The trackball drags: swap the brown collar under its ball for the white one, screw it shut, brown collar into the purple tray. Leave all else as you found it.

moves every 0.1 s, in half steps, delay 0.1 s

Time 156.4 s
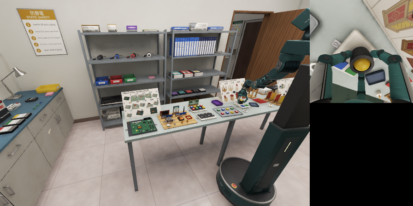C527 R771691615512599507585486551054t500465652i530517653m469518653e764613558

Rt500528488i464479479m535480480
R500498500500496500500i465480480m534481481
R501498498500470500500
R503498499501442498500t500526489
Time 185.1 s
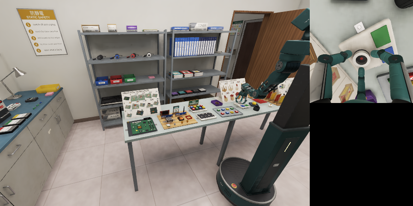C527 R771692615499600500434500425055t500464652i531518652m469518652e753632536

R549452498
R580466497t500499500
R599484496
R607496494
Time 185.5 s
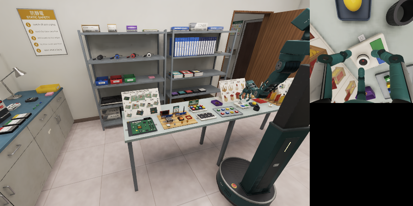C527 R783684615499600500434500425057t500463652i532518653m468519652e756631537

R609498495500502500500
R606498496
R601502496501502498500
R581512495
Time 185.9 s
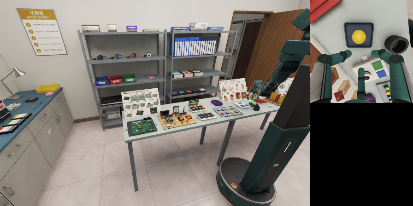C527 R805683614499600500434499425058t500463652i532518653m468519652e766628540

R548526497
R522528499
R507518500
R500506500
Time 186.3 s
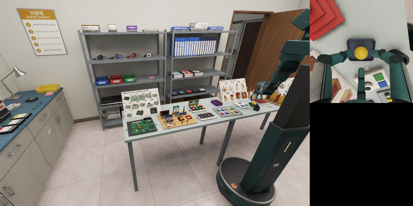C527 R815688614499600500433500425058t500463652i532518653m468519652e772625542

hold
hold
hold
R499516502
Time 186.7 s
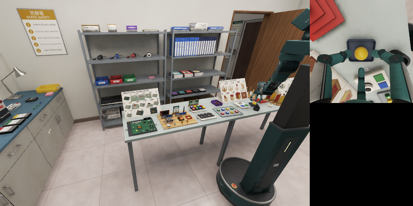C527 R815688614500600500433500425058t500463652i532518653m468519652e773625542

R497530501
R498534499
R500528500t500502500i498499500m502499500
R500524500i496498499m504498499
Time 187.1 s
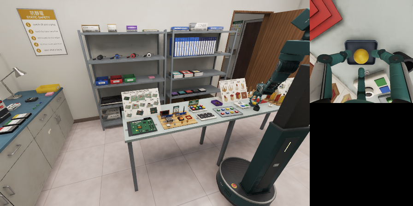C527 R814694614500600500433500425057t500463652i532518653m468519652e773624543

R500520500t500506499i492495498m508495498
R500512500t500501500i499499500m501499500
hold
Ri503502501
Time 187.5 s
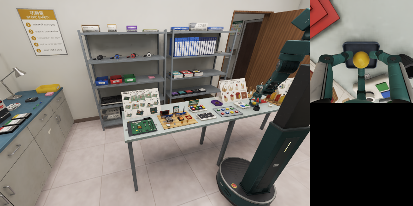C527 R814698614500600500433500425049t500466652i528516652m472516652e773623544

Rt500502500i498499500m501499500
Rt500508500i493496500m507496500
Rt500503500i499499500m501499500
Rt500504499i495497499m505497499
Rt500507497i490494496m509495496
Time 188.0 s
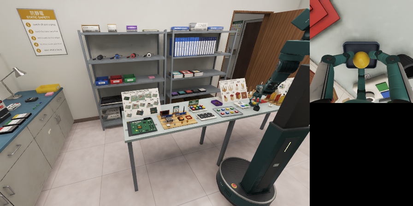C527 R814697614500600500433500425043t500470652i526515652m474515652e773623544

Rt500510496i486492494m513492494
Ri488493495m512493495
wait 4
R500498500
hold
R500498500
hold
hold
R500474500
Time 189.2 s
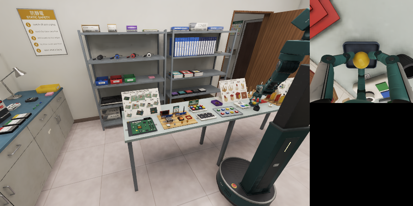C527 R814697614500600500433500425039t500472651i524514652m476514651e773623544

R495450501
R471442502
R442448501
R416462503
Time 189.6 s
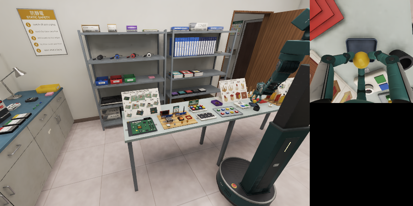C527 R812689614500600501433500425039t500472651i524514652m476514651e771625542

R399476504498498499500
R394486504
R394486504499498502500
R397486503
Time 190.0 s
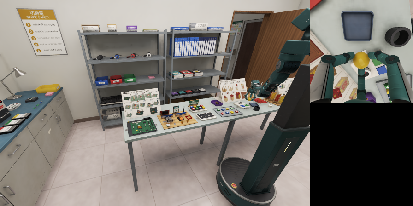C527 R795684615501600500434501425039t500472651i524514652m476514651e761630538

R403490505
R429512503
R458534501
R482540499
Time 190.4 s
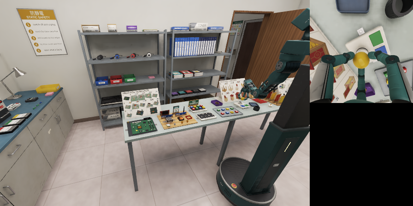C527 R773682615500600500434500425039t500472651i524514652m476514651e753632537

R496532500500498500500t500506498i491494496m508495497
R502518501t500502499i497498499m503498499
Rt500499500i501500500m499500500
R500498500t500499500i501501500m499501500
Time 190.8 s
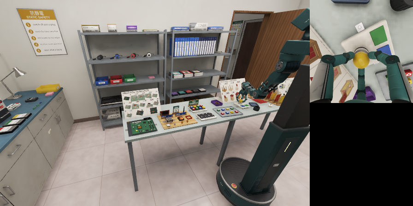C527 R771689615500600500435500424039t500471651i524514652m476514651e753632536

Rt500498500i501501500m499501500
Rt500498500i502501500m498501500
Rt500496500i503502500m497502500
Rt500498500i503502500
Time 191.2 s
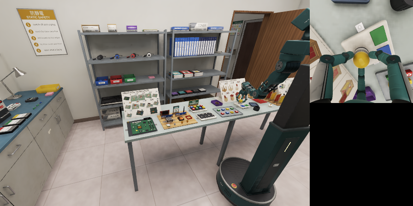C527 R771689615500600500435500424044t500469651i526515652m474515652e753632536

Rt500497500i503502500m497502500
Rt500498501m497502501
Rt500498501i502501501
hold
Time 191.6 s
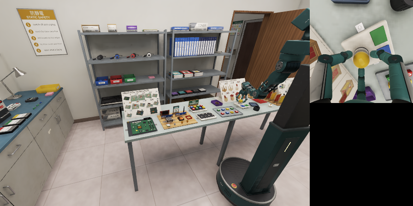C527 R771689615500600500435500424053t500465652i530517652m470517652e753632536

Rt500499500i501501500
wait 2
R500478500
R501454498
R508436493499502502500
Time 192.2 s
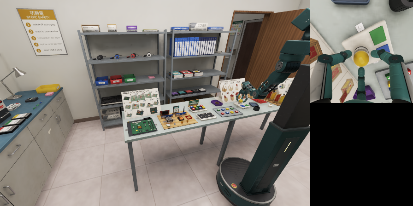C527 R771687615500600500435500424055t500464652i531518652m469518653e753632536

R519438483t500497500i503502500m497502500
R540462463495504504500t500492500i507504500m492504500
R559496441493506505500
R569514431493506505500
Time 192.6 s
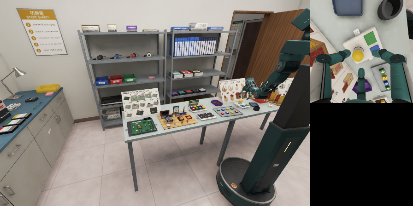C527 R777676610498600498433497426065t500458652i535520652m465520653e754633535

R572518431494506506500
R571518432493506508500
R568518433492506507500
R566520436493506505500
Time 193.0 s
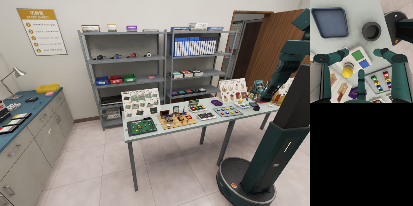C527 R791680595493600494430491429071t500456652i538522652m462522652e759636527

R559524441494506503500
R538530462496504502500
R517534482
R506526494
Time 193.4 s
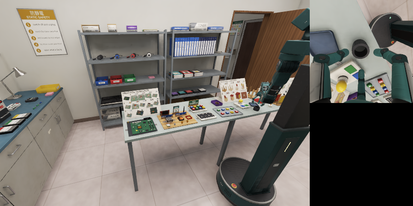C527 R801684585490599491428486432071t500456652i538522652m462522652e763637522

R501512498
hold
hold
R500518500
